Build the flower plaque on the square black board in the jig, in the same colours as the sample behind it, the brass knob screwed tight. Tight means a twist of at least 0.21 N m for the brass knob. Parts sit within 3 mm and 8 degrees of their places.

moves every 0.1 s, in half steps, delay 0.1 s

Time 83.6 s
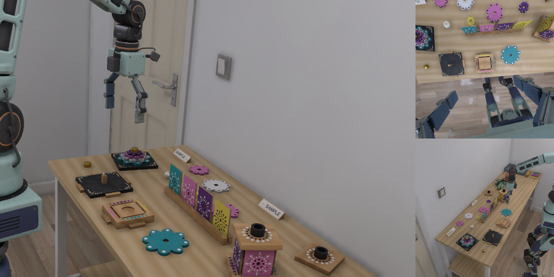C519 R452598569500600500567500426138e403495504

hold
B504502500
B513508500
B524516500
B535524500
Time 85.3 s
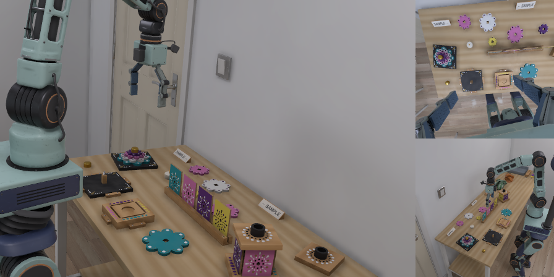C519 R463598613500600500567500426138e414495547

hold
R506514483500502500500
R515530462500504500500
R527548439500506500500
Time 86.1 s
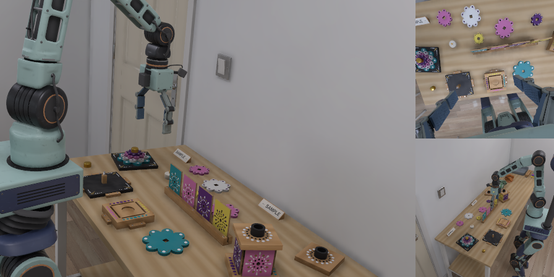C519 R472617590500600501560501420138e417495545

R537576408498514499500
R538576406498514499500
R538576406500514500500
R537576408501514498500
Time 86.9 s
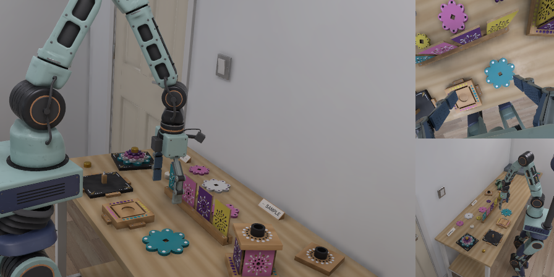C519 R488651550499600500542500409138e445505552

R524592444501508498500
R513574468500506500500
R507552488
R502526497499502497500
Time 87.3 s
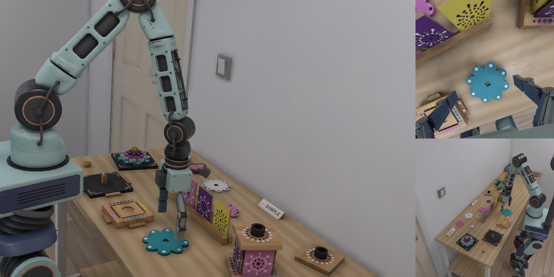C519 R491668542499600500538500408138e462516549

R501508498
hold
hold
R492514495
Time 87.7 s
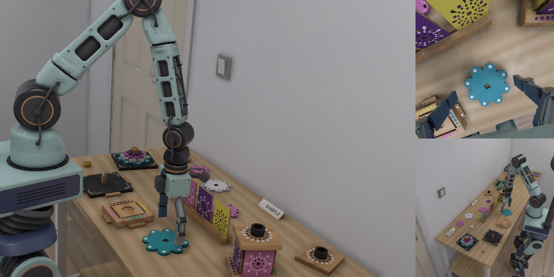C519 R491669541500600500538500407138e463516548

R484528488498502499500
R489534488
R497530498
R500518500
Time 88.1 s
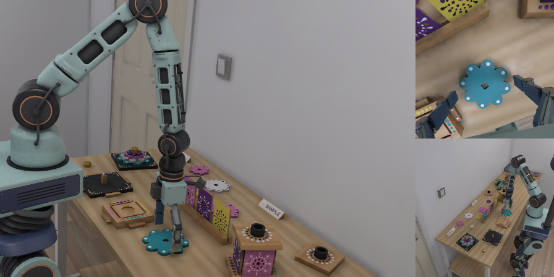C519 R489676540500600499537499407138e468520545

hold
hold
R499500502500500500466
hold
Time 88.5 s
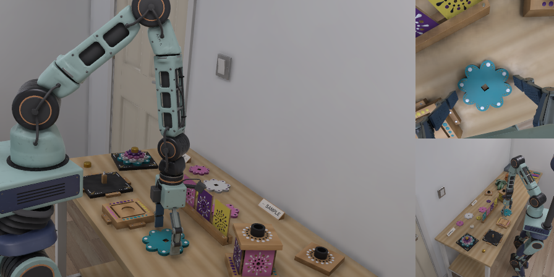C519 R489676539501600499537499407137e469521545

R500500500
hold
hold
R500500500
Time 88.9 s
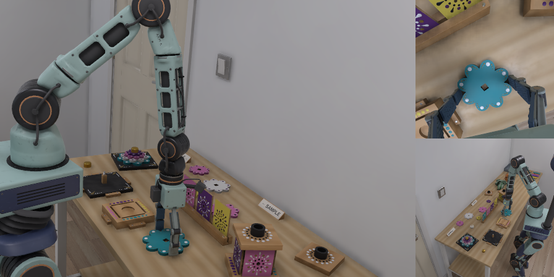C519 R489676539500600499537499407119e469521545

hold
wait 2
R499480502
R496456510
R487434532
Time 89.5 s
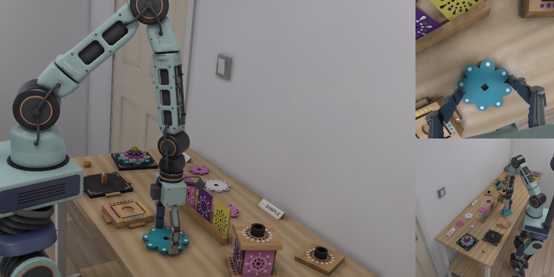C519 R489672540501600499537499407119e464517546

R477428559500502500500
R468442584499506502500
R462464601499506502500
R457482610499506502500
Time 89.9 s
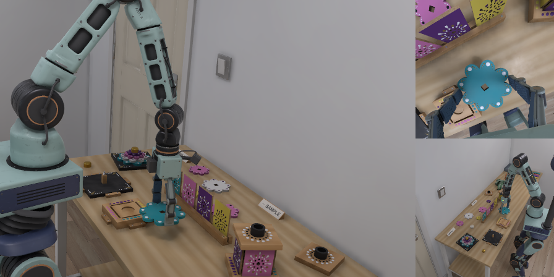C519 R483659557501600499534499406119e447509559

R453492612500506500500
R448498609500508500500e443504563
R441500607502508501500e439506559
R433498602502506501500e440504547
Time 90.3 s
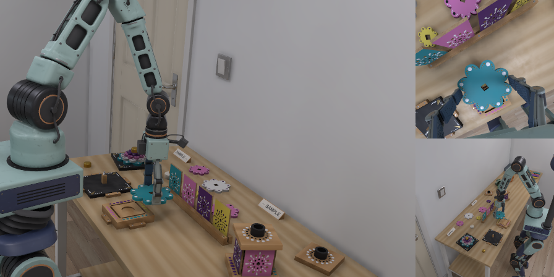C519 R472658581501600499528498404119e433509573

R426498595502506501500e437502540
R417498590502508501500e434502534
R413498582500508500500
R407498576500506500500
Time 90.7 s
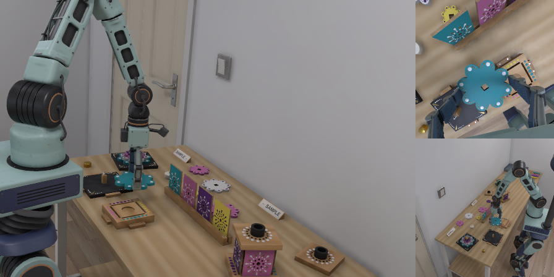C519 R454658601501600498523498403119e418510582

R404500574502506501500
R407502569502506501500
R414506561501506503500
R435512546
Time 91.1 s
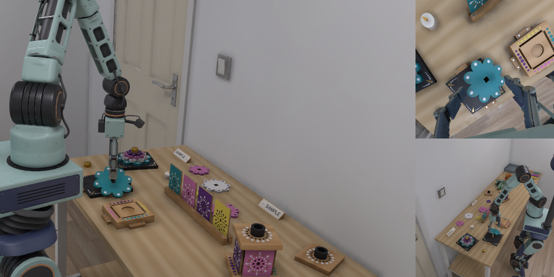C519 R434659616501600499518498402104e403512586

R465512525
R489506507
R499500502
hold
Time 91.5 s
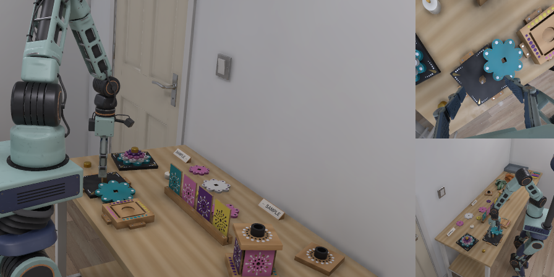C519 R430660620500600499518499402104e401514588

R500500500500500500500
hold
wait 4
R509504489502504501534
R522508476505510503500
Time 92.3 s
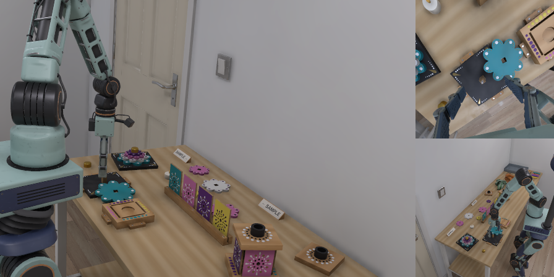C519 R430661619500600499517499401104e402514588

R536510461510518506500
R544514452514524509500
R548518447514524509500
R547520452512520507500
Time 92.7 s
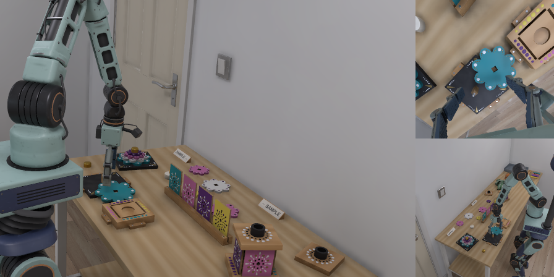C519 R439664609495600508501508400122e421511582

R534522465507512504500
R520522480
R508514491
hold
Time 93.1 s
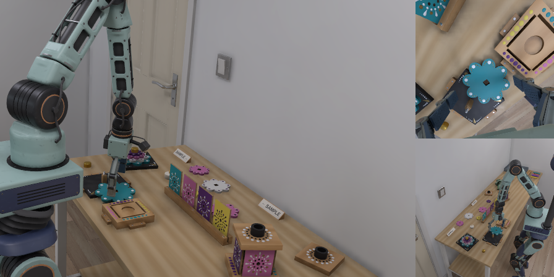C519 R444668603494599511495511401138e435513578

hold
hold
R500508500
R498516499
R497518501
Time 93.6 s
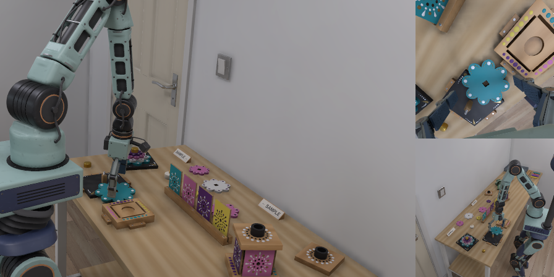C519 R444669603494599511495511401138e436514579

R497516501
R497518501
R499516502
hold
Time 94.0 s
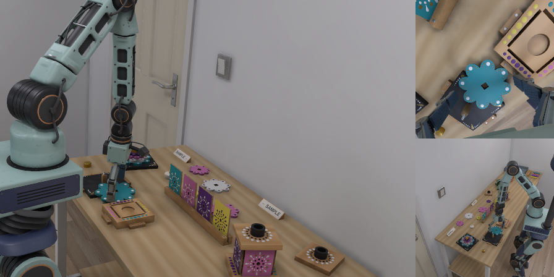C519 R443673603494599511496511401138e443518579

R500502500
hold
R500500500500500500466
hold
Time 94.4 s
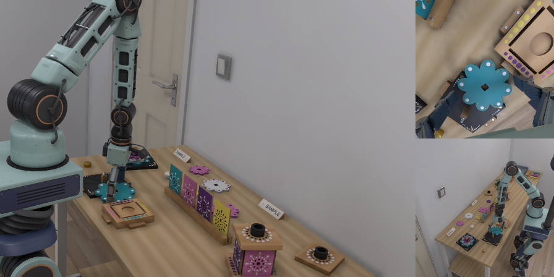C519 R443674603494599511496511401138e444518579

hold
hold
hold
hold
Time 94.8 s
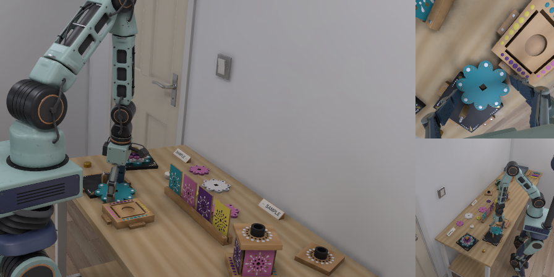C519 R444672601495600508495508400118e437516582

hold
hold
hold
hold
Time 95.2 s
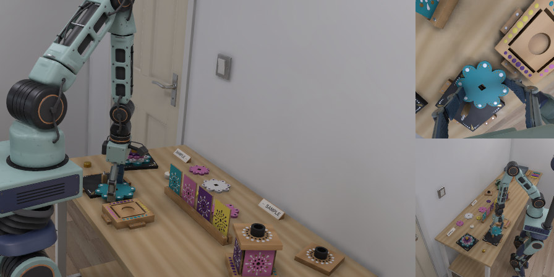C519 R443673603495599511496511401106e443517579

hold
R501508503497502501532
R500508504
R498506506489500498500
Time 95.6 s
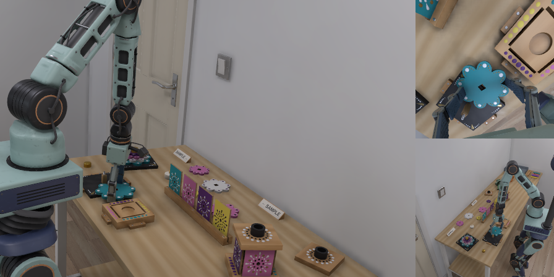C519 R443673604495599512495512401108e444517578

R496498507484498495500e375500575
R494492510485498493500e371504565
R498492506486498491500e386510549
R500494504491498492500e428508528
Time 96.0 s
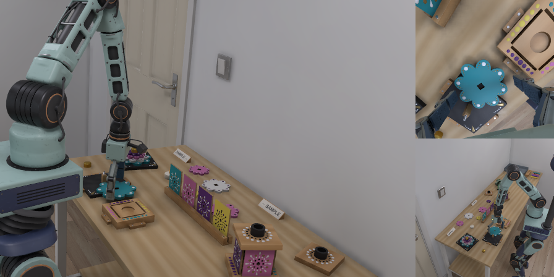C519 R443672605498600503496503400138e419518591

hold
R501502498498500499500
hold
R499500502
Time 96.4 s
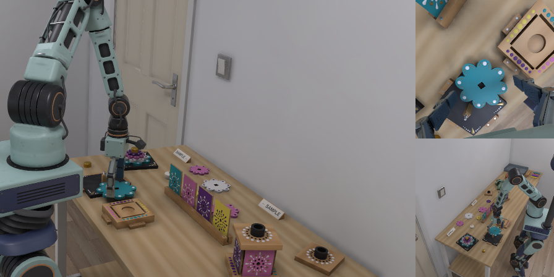C519 R443671606501600500497500400138e415519593

R501502506
R505506510503502499500
R505510510
R501510506503502499500
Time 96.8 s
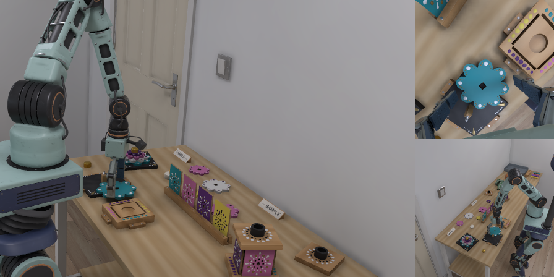C519 R444672607501600501496501400138e417520594

R501508503
hold
hold
R498500499500500500466
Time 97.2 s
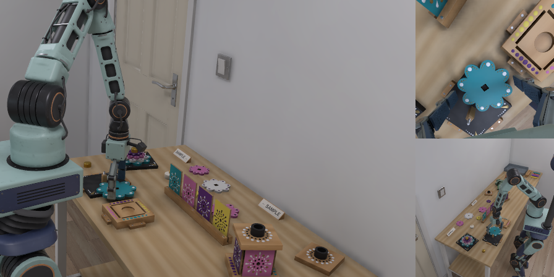C519 R444674608501600502496502400138e418520594

hold
hold
hold
hold
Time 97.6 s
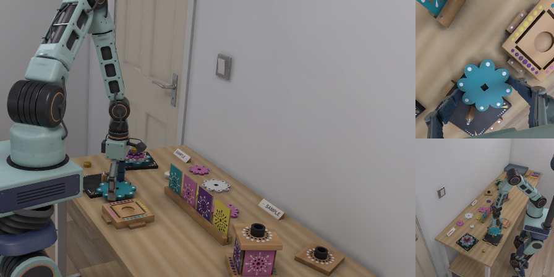C519 R444674608502600502496502400120e418520594

hold
hold
hold
R501482498
R501460498
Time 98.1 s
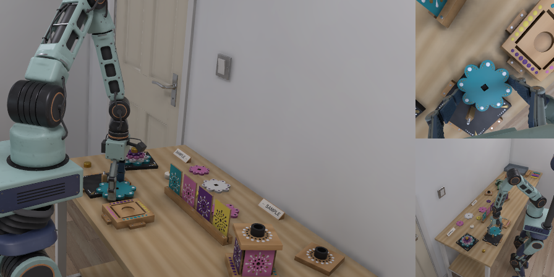C519 R444673607501600502496502400119e417519593

R499442502500498500500
R493438507500494500500
R477452521498486499500
R460472536498480499500
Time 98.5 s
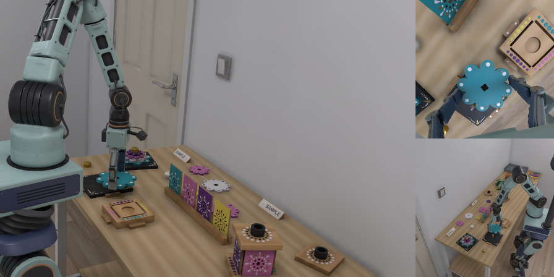C519 R443661609501600503499503400119e407512586

R451490547498478499500
R452500550500478500500
R463514536500484500500
R477524521500490500500
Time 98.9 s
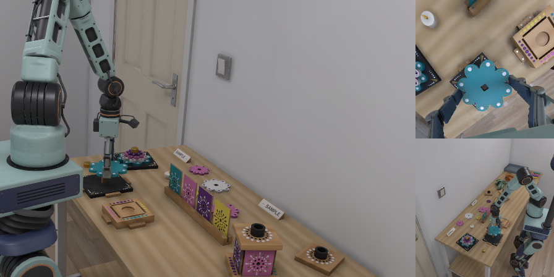C519 R433659619501600501515501401119e399514588

R491518511
R498504503
hold
hold
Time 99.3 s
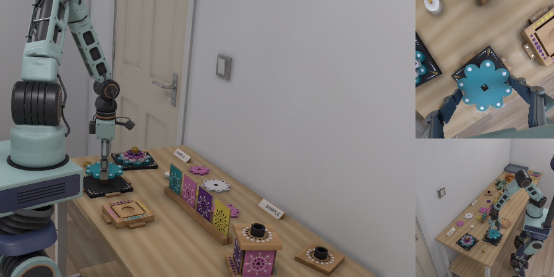C519 R431662621501600502518501402119e399515590

R500502500
R501504503502500501500
R501508503
R502510501
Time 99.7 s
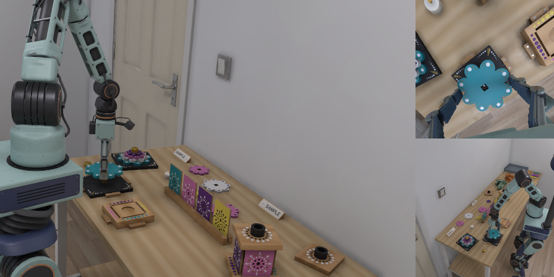C519 R431663621501600502518502402119e400516590

R502510501
R500510500
R500510500
R500510500
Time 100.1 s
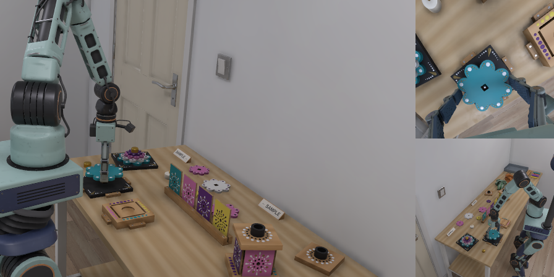C519 R431665621501600502518502402119e401517592

R500510500
R500510500
R500510500
R500510500
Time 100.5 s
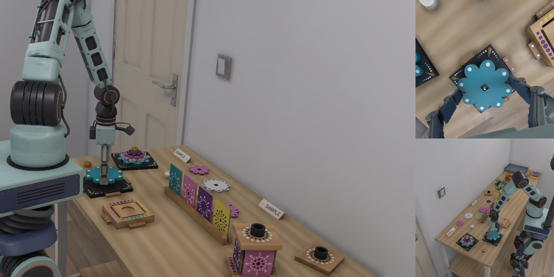C519 R431668621501600502518502402119e402519593

R500510500
R501510503
R499510502
R500510500
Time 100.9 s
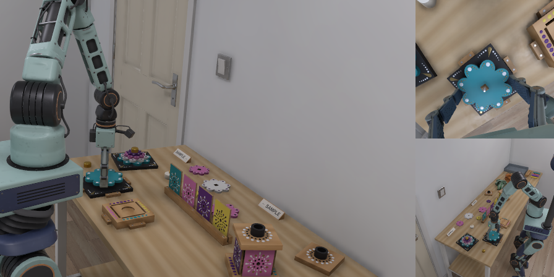C519 R431670621501600502518502402119e403520595

R500512500
R500512500
R500510500
R500508500
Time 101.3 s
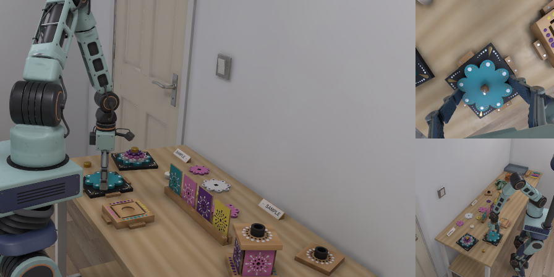C519 R431672621501600502518502402119e405522597

R500508500
R500506500
hold
hold
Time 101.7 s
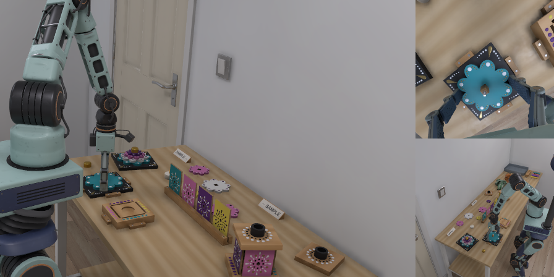C519 R431673621501600501518501402119e404523597

R500500500500500500500
hold
hold
hold
